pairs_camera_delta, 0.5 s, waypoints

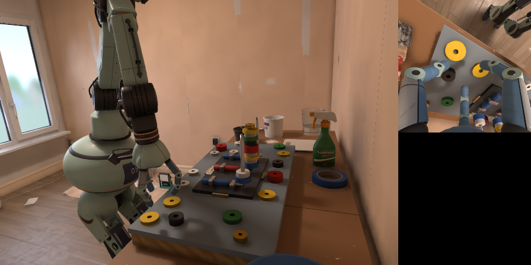R -109 160 691, 12 94 33, 38 -35 86, 65, tips 0 -41 147, 35 21 146, -35 20 147. Base. Camera 1196, -8 -96 -25

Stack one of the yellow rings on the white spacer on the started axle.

position x=-38 y=+19 z=-3 rotation rx=-4.3 ry=-0.2 rz=+1.9 grip=-1 thumb thumb_x=+0 thumb_y=+0 thumb_z=+0 index index_x=+0 index_y=+0 index_z=+0 middle middle_x=+0 middle_y=+0 middle_z=+0 | base forward=+0 left=+0 turn_left=+0.0
